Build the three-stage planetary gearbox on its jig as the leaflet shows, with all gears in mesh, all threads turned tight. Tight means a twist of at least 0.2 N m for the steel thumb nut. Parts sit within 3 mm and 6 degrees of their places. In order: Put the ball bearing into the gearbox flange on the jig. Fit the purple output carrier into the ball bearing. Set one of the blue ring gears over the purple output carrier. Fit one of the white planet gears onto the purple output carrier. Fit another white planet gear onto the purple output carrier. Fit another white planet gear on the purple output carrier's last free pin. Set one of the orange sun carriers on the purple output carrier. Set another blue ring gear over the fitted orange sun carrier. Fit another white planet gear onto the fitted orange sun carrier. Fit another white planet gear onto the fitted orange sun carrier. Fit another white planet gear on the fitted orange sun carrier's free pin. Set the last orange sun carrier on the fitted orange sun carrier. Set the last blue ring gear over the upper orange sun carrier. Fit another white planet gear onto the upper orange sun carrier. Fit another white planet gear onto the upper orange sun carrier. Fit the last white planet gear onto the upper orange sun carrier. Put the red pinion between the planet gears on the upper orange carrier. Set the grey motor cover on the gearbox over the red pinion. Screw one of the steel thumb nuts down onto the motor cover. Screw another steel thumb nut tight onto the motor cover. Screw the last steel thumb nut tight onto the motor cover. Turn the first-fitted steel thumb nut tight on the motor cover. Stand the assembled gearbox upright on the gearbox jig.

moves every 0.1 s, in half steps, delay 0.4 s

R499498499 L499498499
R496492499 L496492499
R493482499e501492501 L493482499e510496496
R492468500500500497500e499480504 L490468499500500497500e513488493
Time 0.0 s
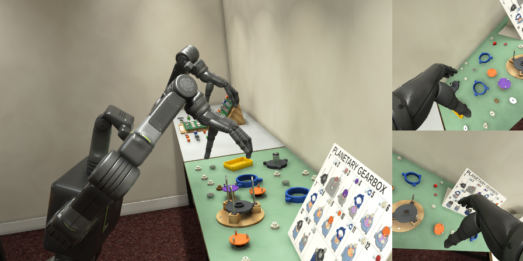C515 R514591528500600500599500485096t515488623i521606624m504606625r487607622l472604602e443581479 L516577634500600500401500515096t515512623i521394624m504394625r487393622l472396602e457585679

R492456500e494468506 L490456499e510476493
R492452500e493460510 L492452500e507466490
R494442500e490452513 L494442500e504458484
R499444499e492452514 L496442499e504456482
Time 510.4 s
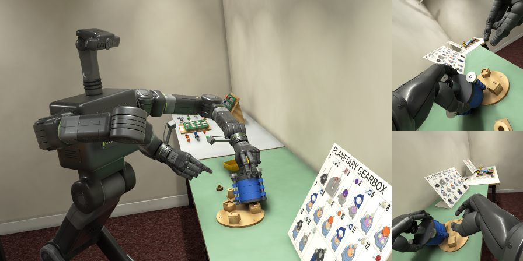C515 R498617571583556500515477404010t515529625i515565626m507544575r490540566l478539560e447563529 L531632584506586450482550585078t518500624i523408625m506407625r491459557l478459551e506590702

Lt498495501i500499500m500501501
Lt499490501i500503500m500503500
Lt499482501i499506500m500506500r500500498l501500499
Lt501478500i499509500m500508499r500500497l501499497
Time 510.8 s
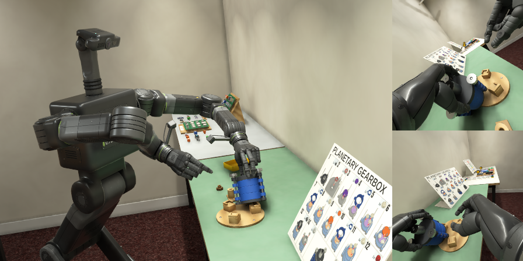C515 R498617571583556500515477404010t515529625i515565626m507544575r490540566l478539560e447563529 L531631583507586450482551584079t517502624i524409625m506408625r490459561l478460555e506589702

Lt501481500i499508500m500508499
Lt501504500i500494500m500496500r500500503l500500502
L497514494i501492500r500500503
hold
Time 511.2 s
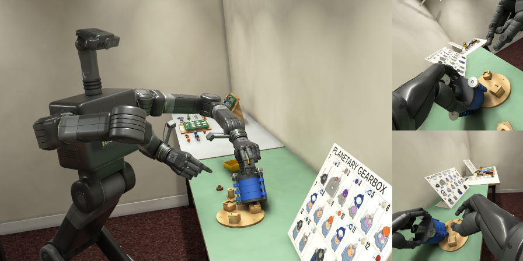C515 R497617572583556500515477404010t515529625i515565626m507544575r490540566l478539560e447563529 L531628584507586450482550584067t515495624i523413625m506412625r490460564l479461558e506589703

hold
hold
hold
hold
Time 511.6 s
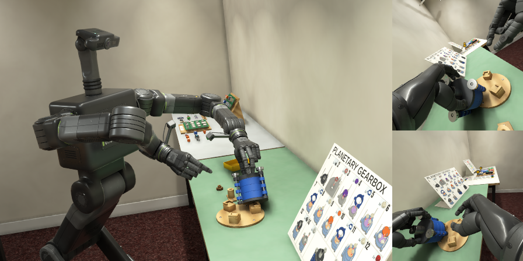C515 R497617571583556500515477404010t515529625i515565626m507544575r490540566l478539560e447563529 L531628584507586450482550585068t515493624i524411626m506410625r490460565l478461559e506589703

hold
hold
hold
hold
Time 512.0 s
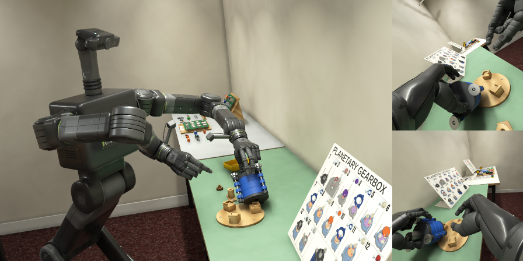C515 R497617571583556500515477404010t515529625i515565626m507544575r490540566l478539560e447563529 L531629584507586450482550585074t515499624i524410625m506409625r490460566l478461560e506589702

hold
hold
hold
hold
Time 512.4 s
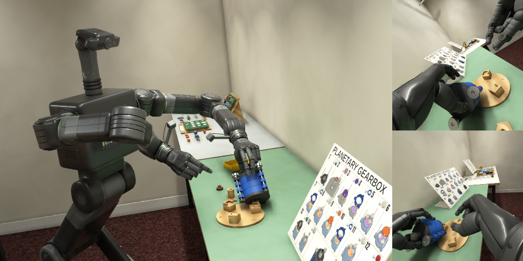C515 R498617571583556500515477404010t515529625i515565626m507544575r490540566l478539560e447563529 L531629584507586450482550584074t515498624i524410625m506409625r490460566l478461560e506589702

hold
hold
hold
hold
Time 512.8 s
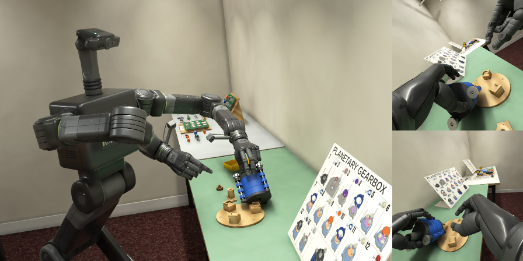C515 R498617571583556500515477404010t515529625i515565626m507544575r490540566l478539560e447563529 L531630583507586450482551584073t515498624i524410625m506409625r490460566l478461560e506589702

hold
hold
hold
hold
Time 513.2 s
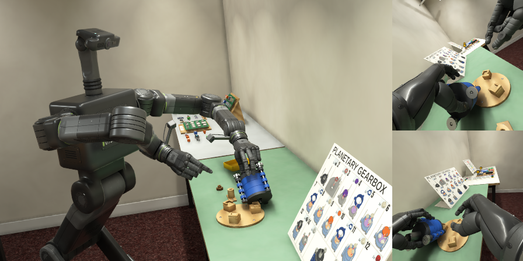C515 R498617571583556500515477404010t515529625i515565626m507544575r490540566l478539560e447563529 L531630583507586450482551584073t515497624i524410625m506409625r490460566l478461560e506589702

hold
hold
hold
hold
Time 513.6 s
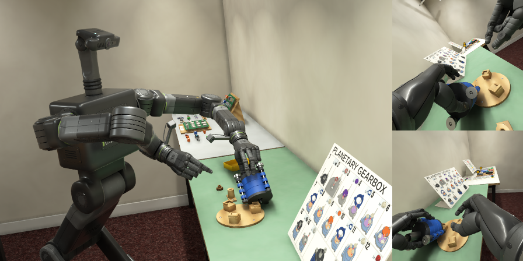C515 R498617571583556500515477404010t515529625i515565626m507544575r490540566l478539560e447563529 L531630583507586450482551584073t515497624i524410625m506409625r490460566l478461560e506589702

hold
hold
hold
hold
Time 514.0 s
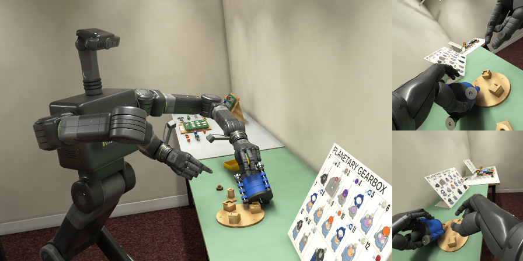C515 R498617571583556500515477404010t515529625i515565626m507544575r490540566l478539560e447563529 L531630583507586450482551584073t515497624i524410625m506409625r490460566l478461560e506589702

hold
hold
hold
hold
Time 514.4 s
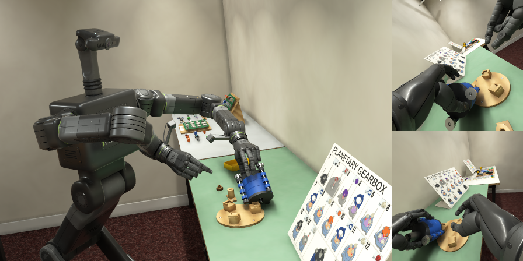C515 R498617571583556500515477404010t515529625i515565626m507544575r490540566l478539560e447563529 L531630583507586450482551584073t515497624i524410625m506409625r490460566l478461560e506589702

hold
hold
hold
hold
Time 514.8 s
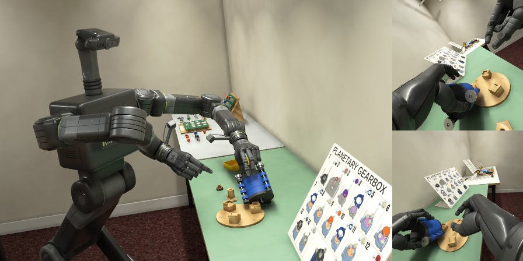C515 R498617571583556500515477404010t515529625i515565626m507544575r490540566l478539560e447563529 L531630583507586450482551584073t515497624i524410625m506409625r490460566l478461560e506589702

hold
hold
hold
hold
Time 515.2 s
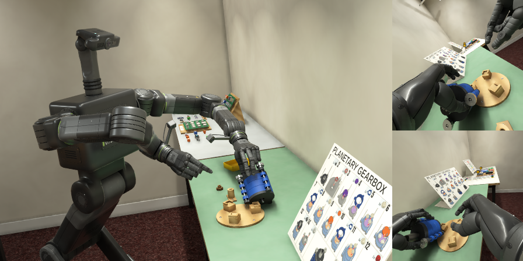C515 R498617571583556500515477404010t515529625i515565626m507544575r490540566l478539560e447563529 L531630583507586450482551584073t515497624i524410625m506409625r490460566l478461560e506589702

hold
hold
hold
hold
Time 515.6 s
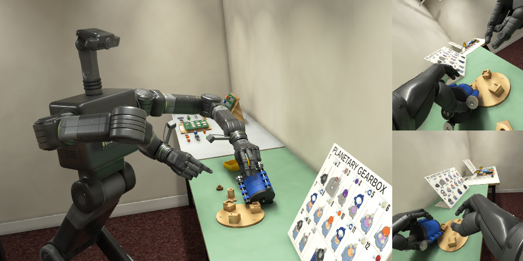C515 R498617571583556500515477404010t515529625i515565626m507544575r490540566l478539560e447563529 L531630584507586450482551584073t515497624i524410625m506409625r490460566l478461560e506589702

hold
hold
hold
hold
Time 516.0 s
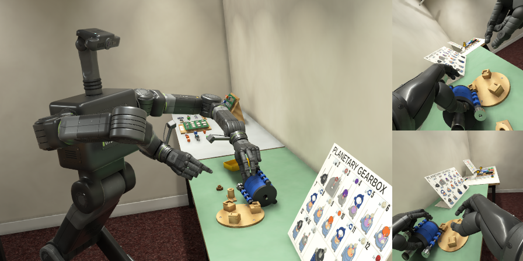C515 R498617571583556500515477404010t515529625i515565626m507544575r490540566l478539560e447563529 L531630584507586450482551584074t515499624i524410625m506409625r490460566l478461560e506589702

hold
hold
hold
hold
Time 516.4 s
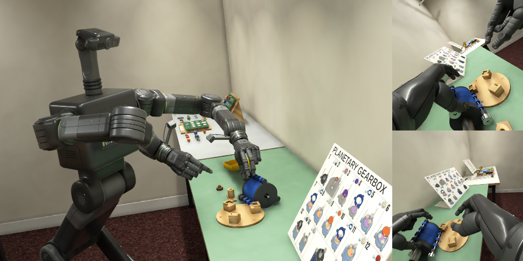C515 R498617571583556500515477404010t515529625i515565626m507544575r490540566l478539560e447563529 L531630583507586450482550584073t515497624i524410625m506409625r490460566l478461560e506589702

hold
hold
hold
hold
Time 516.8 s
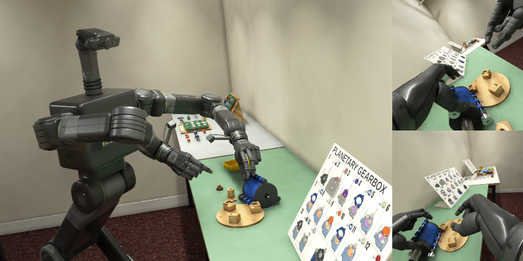C515 R498617571583556500515477404010t515529625i515565626m507544575r490540566l478539560e447563529 L531630583507586450482550584073t515497624i524410625m506409625r490460566l478461560e506589702

hold
hold
hold
hold
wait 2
